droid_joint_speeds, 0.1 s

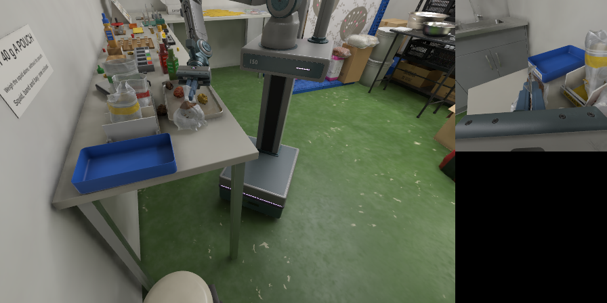R joints 94 79 54 130 -52 -23 134, 512 -171 930, 90 29 -32, 30 -95 0, 3. Torso joints 605. Base. Camera 1029 191 1236, -69 -30 -66, -40 92 0

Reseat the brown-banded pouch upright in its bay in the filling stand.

[0.00, 0.00, 0.00, 0.00, 0.00, 0.00, 0.00, 0.97, 0.000, 0.000, 0.000, 0.00]
